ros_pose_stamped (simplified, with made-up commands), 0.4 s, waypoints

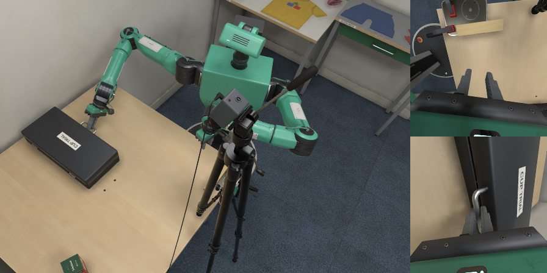R 383 -667 73, 58 -25 -77, 72 -29 64, 10. L 423 -62 226, -1 0 -100, 79 -61 -1, 30. Base. Camera 1241 -16 1418, -58 -4 -81, -22 97 11
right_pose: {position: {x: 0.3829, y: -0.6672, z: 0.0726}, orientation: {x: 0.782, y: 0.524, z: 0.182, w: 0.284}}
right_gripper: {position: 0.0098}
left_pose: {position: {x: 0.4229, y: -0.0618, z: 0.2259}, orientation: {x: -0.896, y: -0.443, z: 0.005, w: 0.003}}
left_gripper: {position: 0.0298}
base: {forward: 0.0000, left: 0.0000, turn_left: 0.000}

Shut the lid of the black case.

right_pose: {position: {x: 0.3800, y: -0.6660, z: 0.0659}, orientation: {x: 0.784, y: 0.519, z: 0.185, w: 0.285}}
right_gripper: {position: 0.0059}
left_pose: {position: {x: 0.4226, y: -0.0617, z: 0.2260}, orientation: {x: -0.896, y: -0.443, z: 0.004, w: 0.003}}
